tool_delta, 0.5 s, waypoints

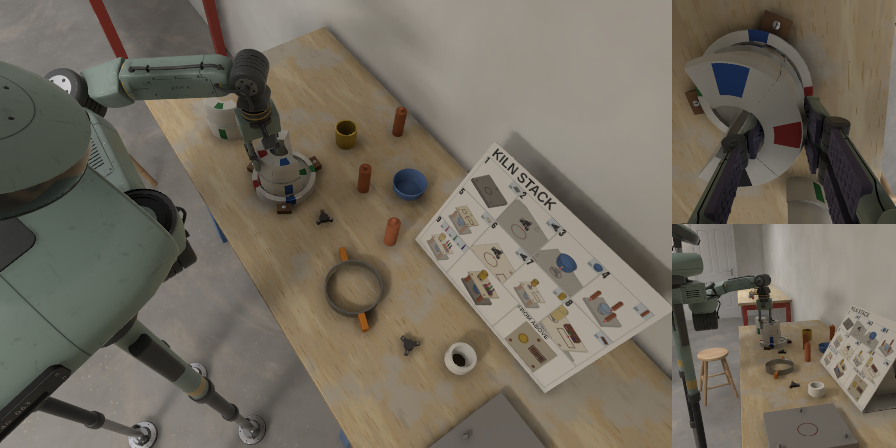R -155 850 685, 0 100 1, -92 0 -39, 35. Base. Camera 1788, 1 86 51, 100 -1 0

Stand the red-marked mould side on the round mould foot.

R500500500500500500515 B500500500
